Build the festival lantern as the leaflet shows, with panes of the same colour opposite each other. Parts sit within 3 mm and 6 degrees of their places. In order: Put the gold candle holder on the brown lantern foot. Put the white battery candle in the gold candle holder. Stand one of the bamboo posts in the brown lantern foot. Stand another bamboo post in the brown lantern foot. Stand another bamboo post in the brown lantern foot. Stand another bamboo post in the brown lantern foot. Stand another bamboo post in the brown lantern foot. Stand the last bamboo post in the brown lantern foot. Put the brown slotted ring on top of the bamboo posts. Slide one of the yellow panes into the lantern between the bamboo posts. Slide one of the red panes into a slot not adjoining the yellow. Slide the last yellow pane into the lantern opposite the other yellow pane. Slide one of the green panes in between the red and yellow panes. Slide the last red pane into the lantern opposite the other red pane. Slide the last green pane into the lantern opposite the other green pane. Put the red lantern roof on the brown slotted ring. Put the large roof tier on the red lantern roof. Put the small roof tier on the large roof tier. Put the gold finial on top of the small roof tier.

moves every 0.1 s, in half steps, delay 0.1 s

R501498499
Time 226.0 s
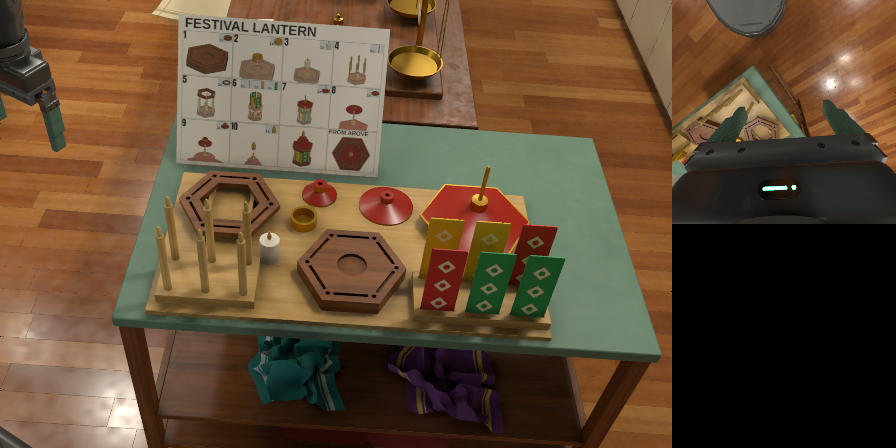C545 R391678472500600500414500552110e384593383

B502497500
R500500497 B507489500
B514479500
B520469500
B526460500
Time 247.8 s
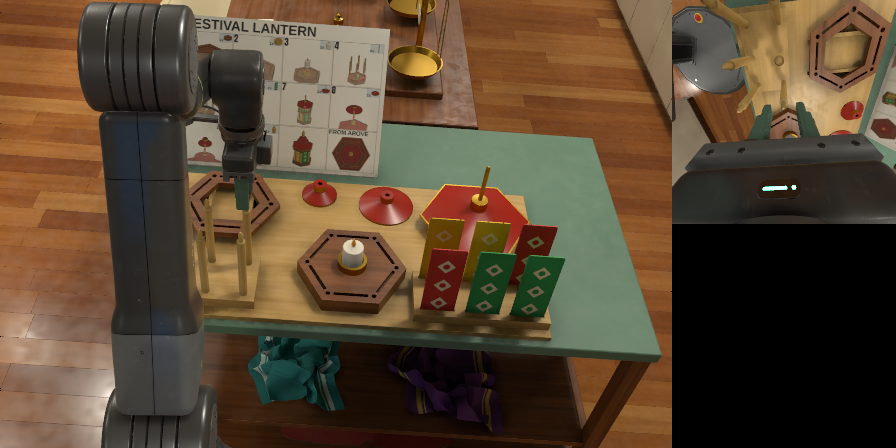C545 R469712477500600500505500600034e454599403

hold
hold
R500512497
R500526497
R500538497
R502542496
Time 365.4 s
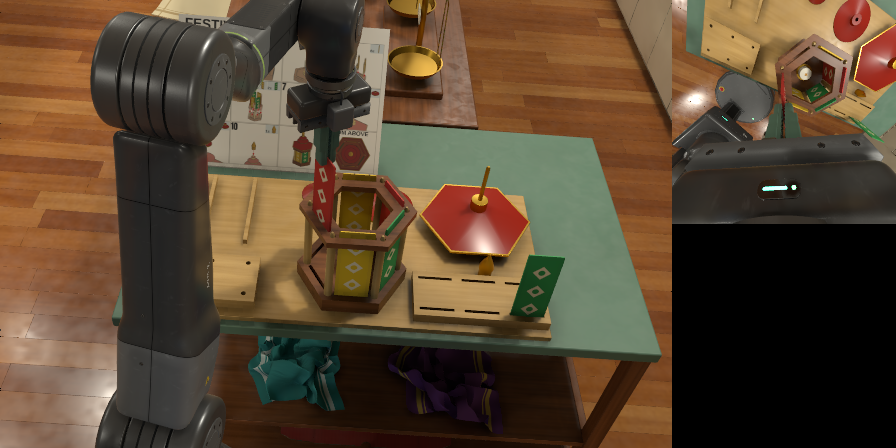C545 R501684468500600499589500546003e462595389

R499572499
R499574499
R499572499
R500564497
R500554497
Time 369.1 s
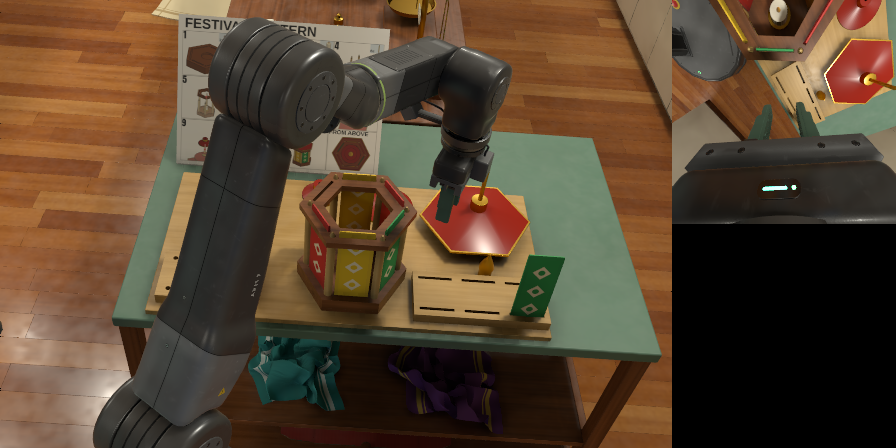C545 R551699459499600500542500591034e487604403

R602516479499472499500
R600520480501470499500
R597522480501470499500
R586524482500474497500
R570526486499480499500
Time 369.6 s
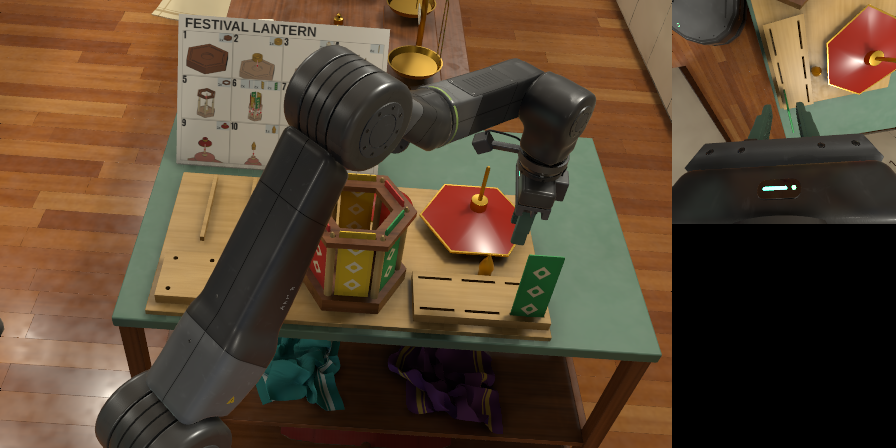C545 R579704454499600500516500599034e505615407

R549528489500488500500
R532528493501494499500
R513520497
R501510499
R497504500
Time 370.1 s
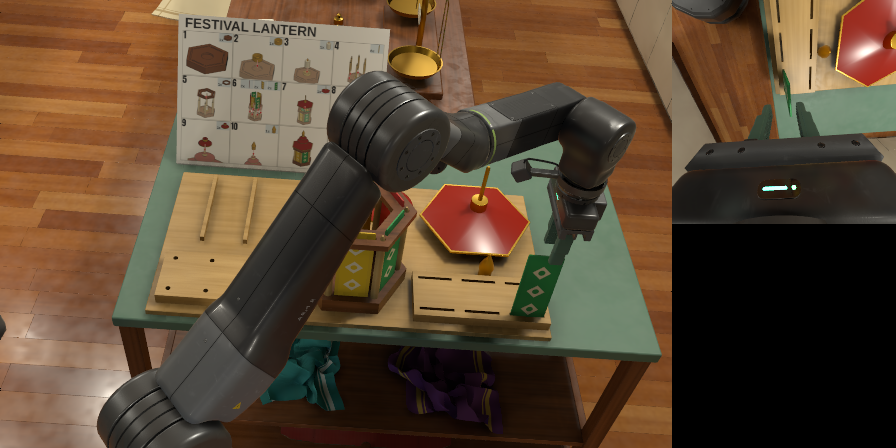C545 R592711451500600500505500600034e514622410

R497502500
hold
hold
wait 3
R496498501
hold
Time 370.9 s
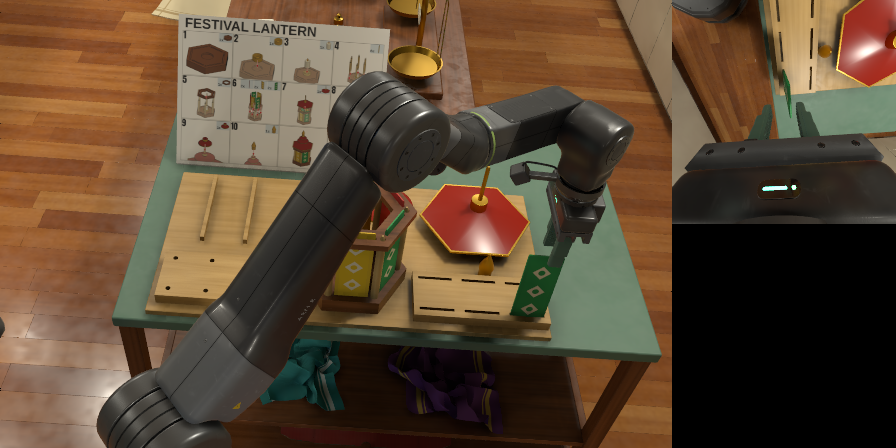C545 R592712451500600500505500600034e514623410

hold
hold
R497508500
R494520500
R494526500
R496522498500500500466
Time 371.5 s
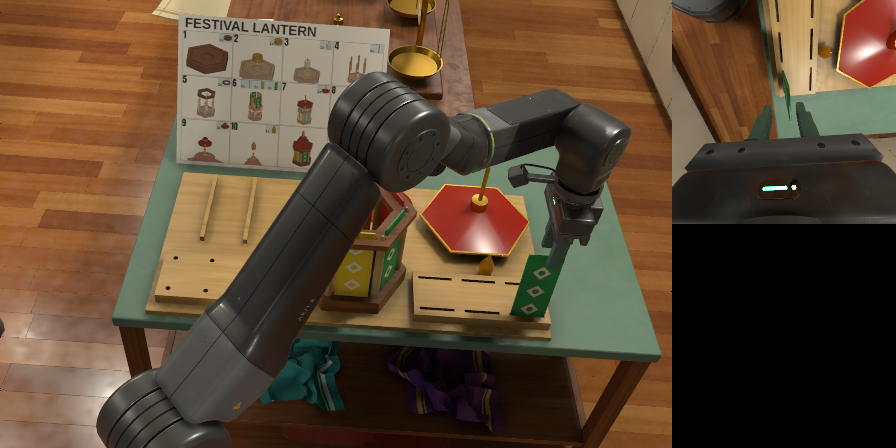C545 R591715452500600500505500600034e514623410

R497514500
R497508500
hold
hold
hold
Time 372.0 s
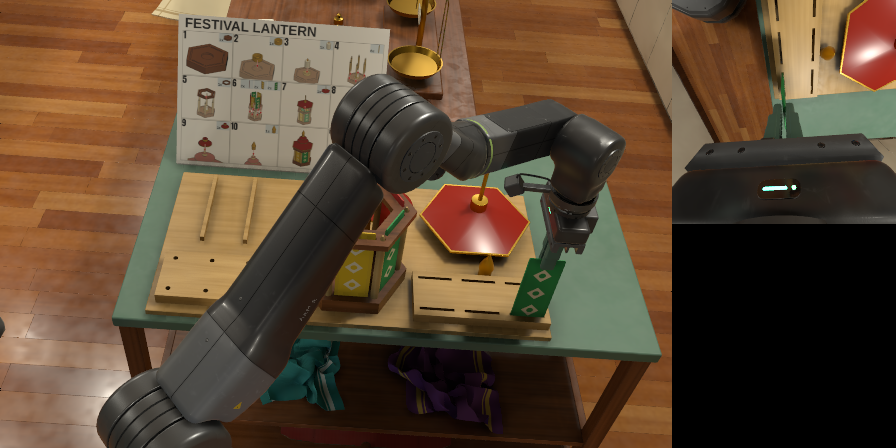C545 R591718452500600500505500600003e515624411

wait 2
R497488500
R497474500
R497454500500496500500
R499436499500492500500
R497418497500486500500
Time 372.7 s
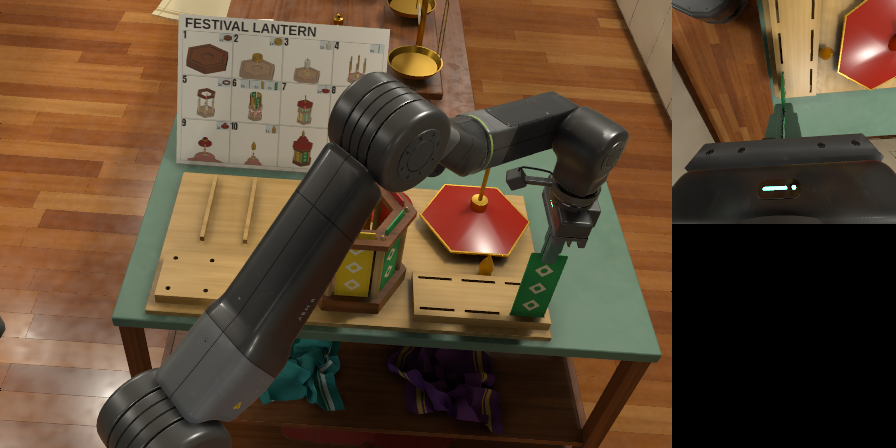C545 R591712452500600500503500600003e513622409

R496406498500480500500
R489398502500476500500
R478396509500474500500
R459402515500472500500
R442416519500470500500
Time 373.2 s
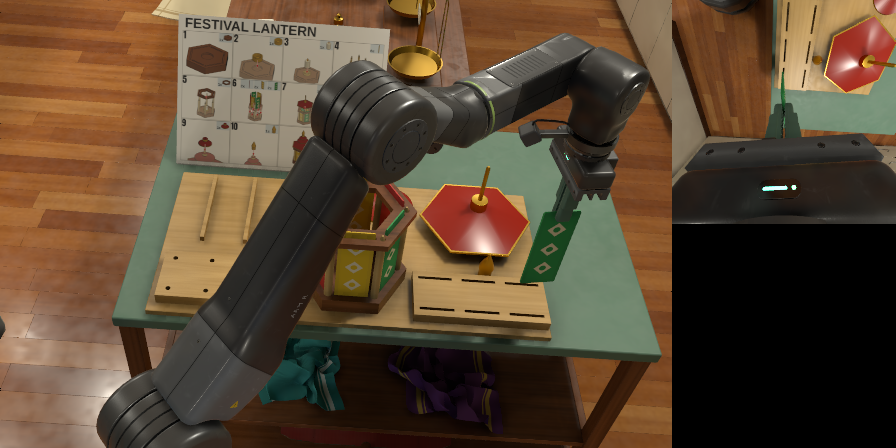C545 R589689452500600501486499599003e509617407

R422434527500470500500
R409452533499472501500
R400464535499472501500
R397472538500474500500
R396474536500474500500
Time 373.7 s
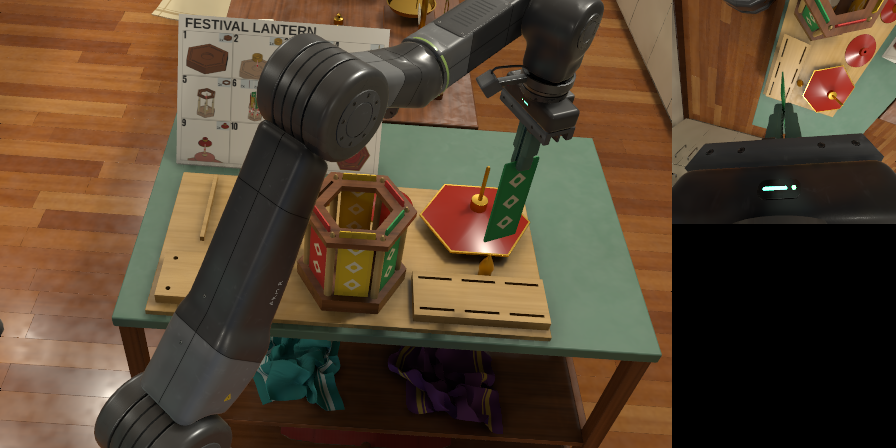C545 R569673460500600500460500592003e495608404

R396476536500474500500
R396476536500474500500
R396476536501474501500
R396476536501476501500
R397476535500476500500
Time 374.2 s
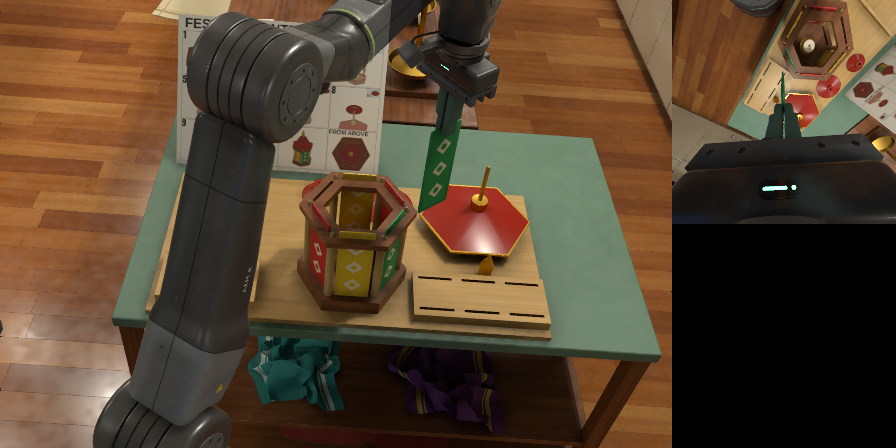C545 R541667470500600500439500579003e479601401

R396476536500474500500
R399478537501474501500
R403490535500474503500
R410502532499476501500
R425518524500480500500
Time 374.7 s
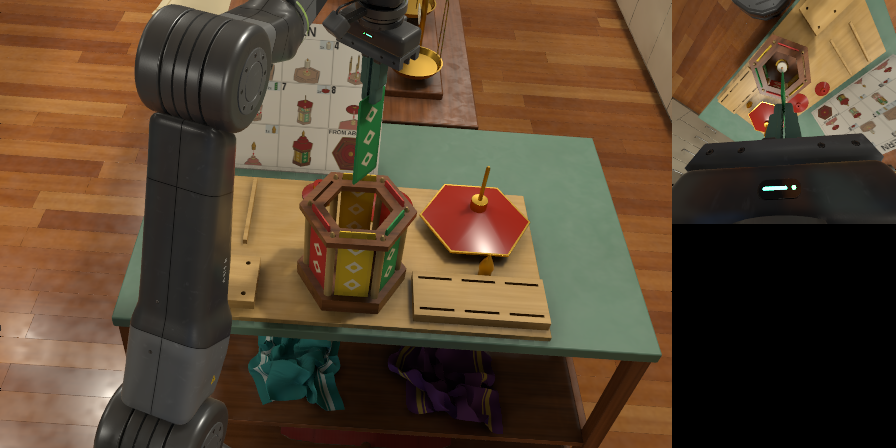C545 R514662480500600500422500563003e468599400

R444532518501486501500
R467542511501492501500
R483542505
R493528498
R497514497
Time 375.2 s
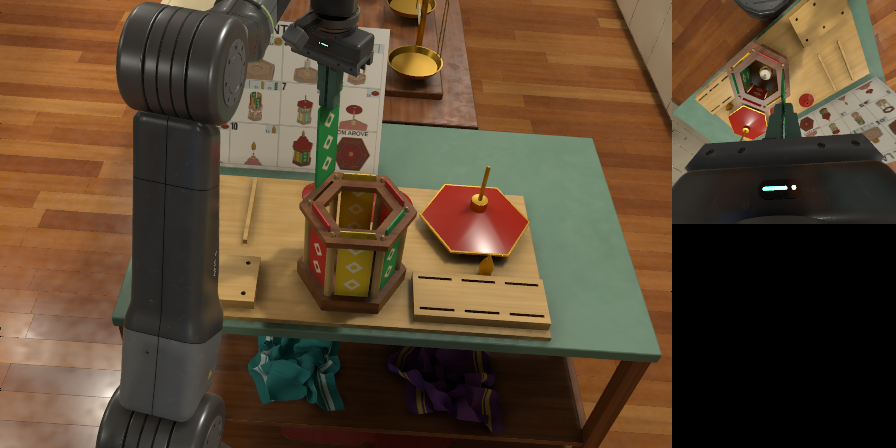C545 R501671485500600500415500553003e464599401

R500506497
hold
hold
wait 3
R502498496
hold
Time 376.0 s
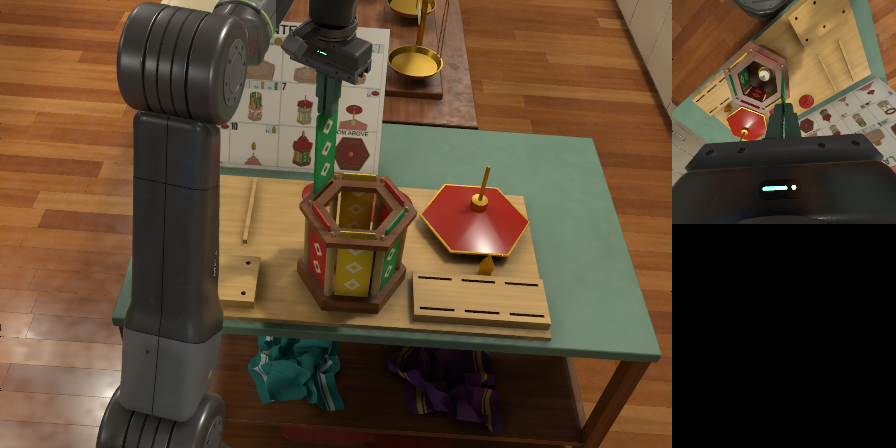C545 R501673485500600500416500553003e464599401

hold
hold
R499504496
R499512496500502500500
R499520496
R499522496
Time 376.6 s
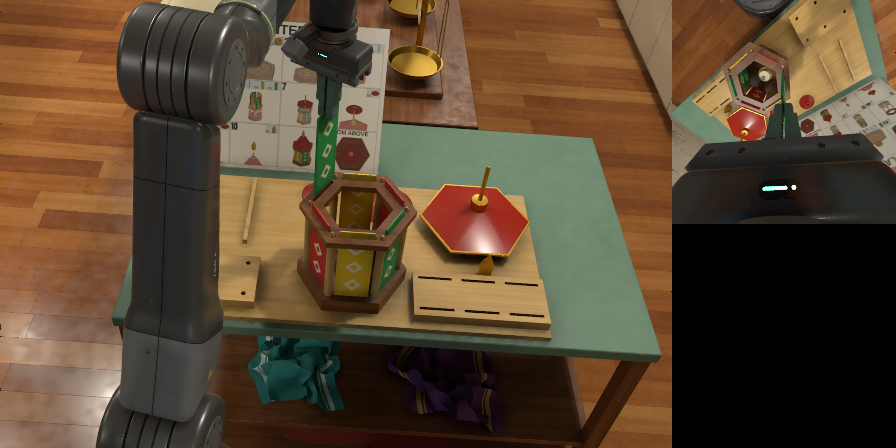C545 R501674484500600500416500554003e464599401

R500514497
hold
hold
hold
R500508497
R500522497
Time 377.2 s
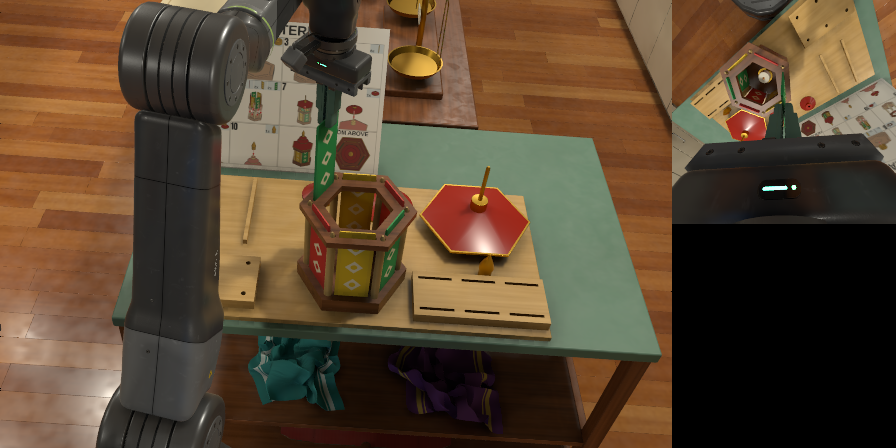C545 R501678484500600500416500554003e464599402

R499540499
R499554499
R499566499
R499570496
R499572496
